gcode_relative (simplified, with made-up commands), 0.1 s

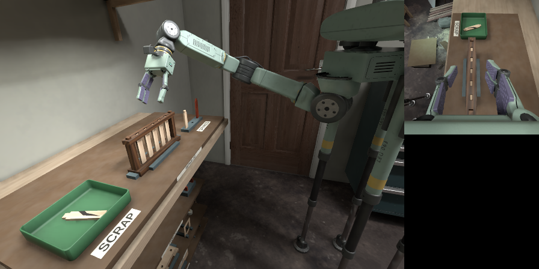R 854 35 224, 24 60 -76, 93 -38 0, 60. Camera 686 659 370, 2 -90 -43, -100 1 -7

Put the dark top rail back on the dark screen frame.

G91 G1 X-1.6 Y-4.5 Z6.9
